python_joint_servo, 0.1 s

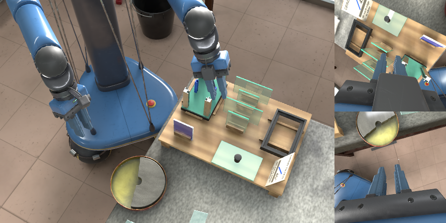R joints -10 0 98 0 -76 150, 516 -137 180, 37 7 -93, 61 -77 18, 22. L joints 1 3 99 -9 -78 -31, 547 254 211, 41 15 -90, -43 -84 -34, 20. Torso joints 826. Base. Camera 1075 -43 1091, -50 14 -85, 31 95 -3
right.servo_j([-0.176, 0.006, 1.711, 0.007, -1.331, 2.620])
right.gripper.move(0.022)
left.servo_j([0.012, 0.057, 1.730, -0.149, -1.361, -0.539])
left.gripper.move(0.020)
torso.move(0.826)
base.move(0.000, 0.000, 0.000)

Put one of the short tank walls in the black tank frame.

right.servo_j([-0.172, 0.009, 1.710, 0.001, -1.336, 2.619])
left.servo_j([0.013, 0.075, 1.696, -0.173, -1.354, -0.379])
